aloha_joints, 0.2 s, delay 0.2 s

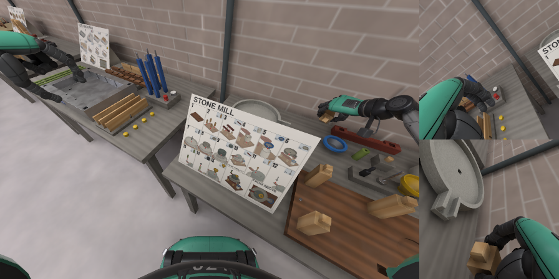R joints 32 56 -7 72 82 -51 -72, 613 -512 143, 43 -25 -87, 70 70 15, 30, tips 15 23 124, 24 67 125, 6 68 125, -10 41 58, -22 41 53. L joints -5 75 45 125 92 -71 3, 444 328 381, 23 -11 -97, -88 41 -26, 50, tips 15 -14 124, 24 -79 126, 6 -79 126, -10 -40 66, -21 -39 59. Torso joints 225. Base. Head 0 42. Camera 146 0 550, 64 0 -77, 0 -100 0
[-0.095, 1.303, 0.780, 2.175, 1.601, -1.247, 0.049, 0.52, 0.015, -0.014, 0.124, 0.024, -0.079, 0.126, 0.006, -0.079, 0.126, -0.010, -0.040, 0.066, -0.021, -0.039, 0.059, 0.562, 0.971, -0.130, 1.248, 1.431, -0.886, -1.263, 0.31, 0.015, 0.023, 0.124, 0.024, 0.067, 0.125, 0.006, 0.068, 0.125, -0.010, 0.041, 0.058, -0.022, 0.041, 0.053, 0.225, 0.000, 0.000, 0.000, -0.001, 0.734]

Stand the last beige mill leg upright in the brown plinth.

[-0.095, 1.302, 0.780, 2.176, 1.600, -1.248, 0.049, 0.52, 0.015, -0.014, 0.125, 0.024, -0.079, 0.126, 0.006, -0.079, 0.126, -0.010, -0.040, 0.066, -0.021, -0.039, 0.059, 0.105, 1.182, 0.279, 1.576, 1.575, -0.921, -0.814, 0.15, 0.019, 0.064, 0.107, 0.021, 0.047, 0.118, 0.005, 0.047, 0.116, -0.010, 0.042, 0.056, -0.022, 0.042, 0.051, 0.225, 0.000, 0.000, 0.000, 0.002, 0.734]
